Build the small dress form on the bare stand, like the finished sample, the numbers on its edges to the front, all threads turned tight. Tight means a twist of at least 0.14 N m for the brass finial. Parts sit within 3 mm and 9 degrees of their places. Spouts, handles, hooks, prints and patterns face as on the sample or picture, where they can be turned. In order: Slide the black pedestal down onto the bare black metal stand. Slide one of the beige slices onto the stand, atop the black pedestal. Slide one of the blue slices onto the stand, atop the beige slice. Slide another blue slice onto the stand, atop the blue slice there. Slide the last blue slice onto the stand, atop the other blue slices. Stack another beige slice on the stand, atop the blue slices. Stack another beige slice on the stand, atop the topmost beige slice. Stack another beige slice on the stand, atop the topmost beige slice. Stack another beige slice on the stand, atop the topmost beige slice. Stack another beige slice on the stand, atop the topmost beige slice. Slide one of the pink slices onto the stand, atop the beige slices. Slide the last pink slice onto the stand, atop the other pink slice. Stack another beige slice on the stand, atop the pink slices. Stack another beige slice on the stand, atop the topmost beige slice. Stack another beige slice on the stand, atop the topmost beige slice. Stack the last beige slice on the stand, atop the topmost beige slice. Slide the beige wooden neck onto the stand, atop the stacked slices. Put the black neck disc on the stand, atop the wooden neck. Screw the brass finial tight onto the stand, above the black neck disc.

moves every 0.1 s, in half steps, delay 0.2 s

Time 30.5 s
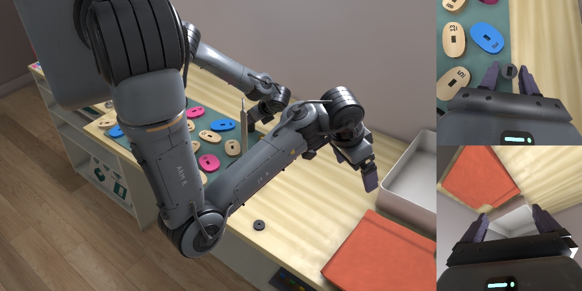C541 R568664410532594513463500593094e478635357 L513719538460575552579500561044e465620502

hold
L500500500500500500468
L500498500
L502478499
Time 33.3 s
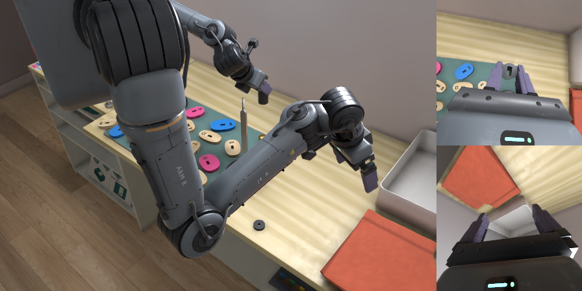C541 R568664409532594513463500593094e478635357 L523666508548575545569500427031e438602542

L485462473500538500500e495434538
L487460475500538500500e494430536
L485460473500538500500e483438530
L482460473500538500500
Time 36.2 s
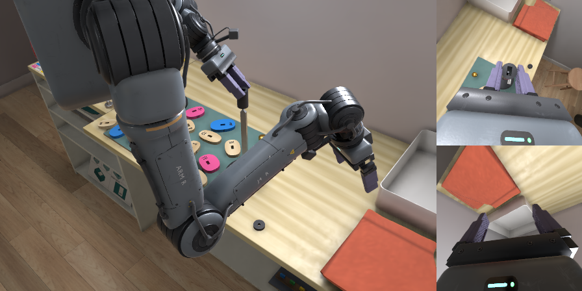C541 R568664410532594513463500593094e478635357 L507649478560575473458500409031e423574558

L497564500
L499578498
L500590500
L500594500
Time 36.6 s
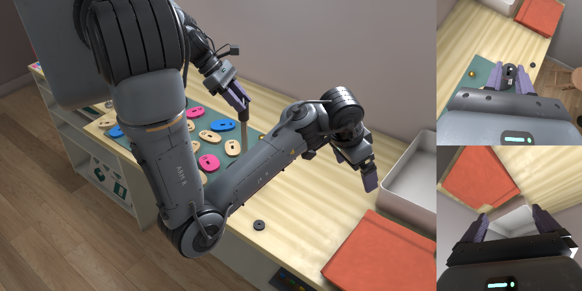C541 R568664409532594513463500593094e478635357 L507662478560575473458500409030e425579556

L498594501
L498594501
L499594498e526546472
L499594498
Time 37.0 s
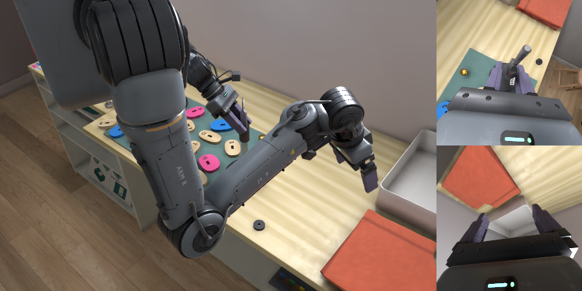C541 R568664409532594513463500593094e478635357 L507683478560575473458500409030e429589551

L498592501
L498584501
L500570500
L500546500
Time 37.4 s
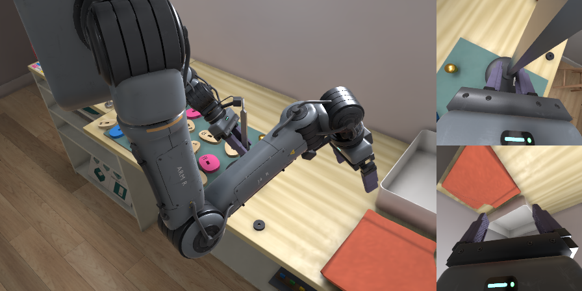C541 R568663409532594513463500593094e478635357 L507704478560575472458500409030e434600544

L500524500
L498510501
hold
hold
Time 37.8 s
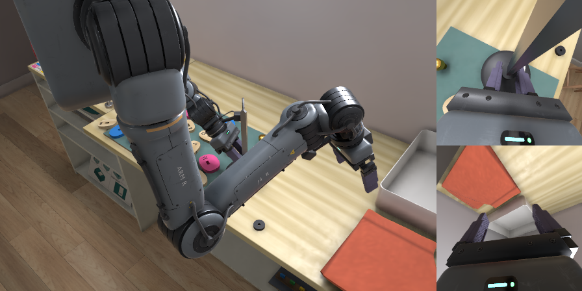C541 R568663409532594513463500593094e478635357 L507715478560575473458500409030e436606539

L498502501500500503510
L498502501500500503508
hold
hold
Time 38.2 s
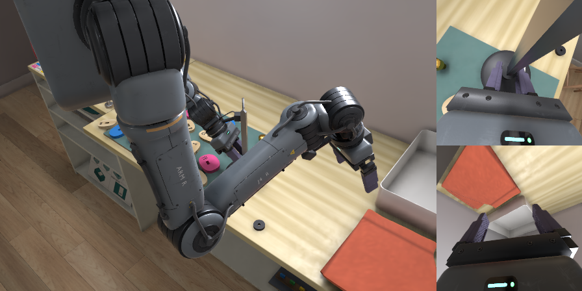C541 R568664409532594513463500593094e478635357 L507715478560575472458500409030e436606539

hold
hold
L494496502
L481490508
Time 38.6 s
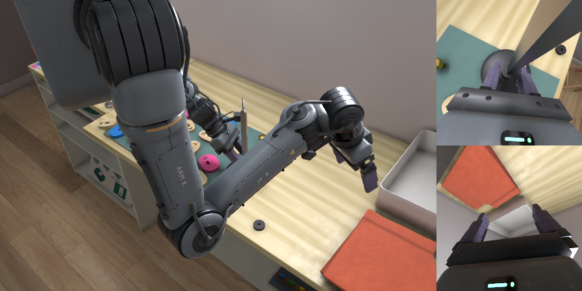C541 R568664409532594513463500593094e478635357 L507715478559576472458500409038e436606539

L461482519500498500500
L442476531500494500500
L437478534500486500504
L447488534500474500500
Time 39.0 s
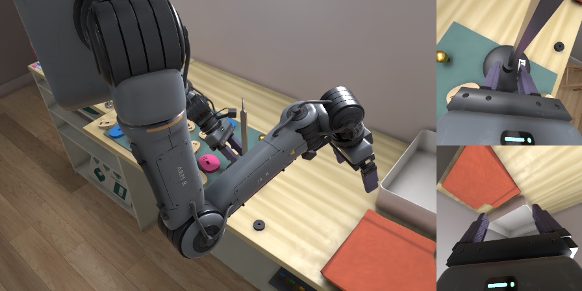C541 R568663409532594513463500593094e478635357 L501712481560576473459500409038e433604541

L461498528500466500506
L468504527502462499500
L471506527502462499509
L469506526500464500500
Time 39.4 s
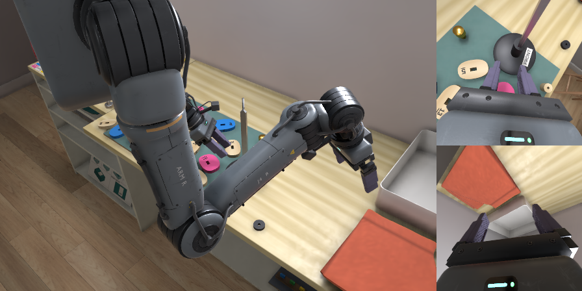C541 R568664409532594513463500593094e478635357 L490710488564576486479500402039e423601544

L468506527500464500503
L468506527500462500500
L469506526500462500503e487518482
L469506526502462499500
